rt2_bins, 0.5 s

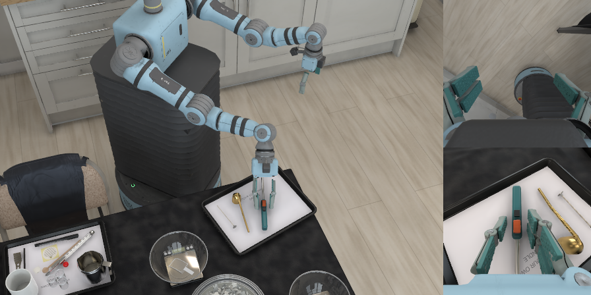R 622 -341 34, 31 -62 -72, -90 -44 0, 36. L 553 212 87, 0 0 -100, 0 -100 0, 120. Camera 964 -1294 1490, -30 58 -76, 89 46 0

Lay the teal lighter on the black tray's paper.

0 127 129 138 128 128 128 173 128 128 128 128 128 128 0
